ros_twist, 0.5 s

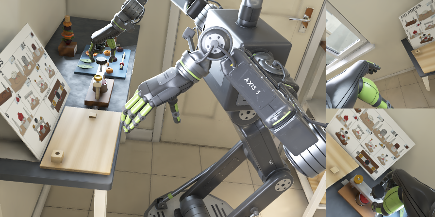R 433 -261 154, -1 -2 -100, 100 -7 -1, 31, tips 15 15 124, 15 79 125, 6 43 74, -10 40 66, -21 39 59. L 406 358 325, 0 -1 -100, -100 0 0, 96, tips 15 12 123, 21 -106 124, 4 -106 125, -13 -107 122, -28 -104 102. Base. Camera 613 987 806, -28 -78 -56, -96 26 13

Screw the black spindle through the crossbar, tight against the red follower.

right_twist: {linear: {x: 0.002, y: 0.002, z: -0.001}, angular: {x: -0.01, y: 0.00, z: 1.01}}
right_gripper: {position: 0.031}
right_thumb: {thumb_x: 0.000, thumb_y: 0.000, thumb_z: 0.000}
right_index: {index_x: 0.000, index_y: 0.000, index_z: 0.000}
right_middle: {middle_x: 0.000, middle_y: 0.000, middle_z: 0.000}
right_ring: {ring_x: 0.000, ring_y: 0.000, ring_z: 0.000}
right_little: {little_x: 0.000, little_y: 0.000, little_z: 0.000}
left_twist: {linear: {x: 0.001, y: -0.001, z: 0.000}, angular: {x: 0.00, y: 0.00, z: 0.00}}
left_gripper: {position: 0.096}
left_thumb: {thumb_x: 0.000, thumb_y: 0.000, thumb_z: 0.000}
left_index: {index_x: 0.000, index_y: 0.000, index_z: 0.000}
left_middle: {middle_x: 0.000, middle_y: 0.000, middle_z: 0.000}
left_ring: {ring_x: 0.000, ring_y: 0.000, ring_z: 0.000}
left_little: {little_x: 0.000, little_y: 0.000, little_z: 0.000}
cmd_vel: {linear: {x: 0.000, y: 0.000}, angular: {z: 0.000}}
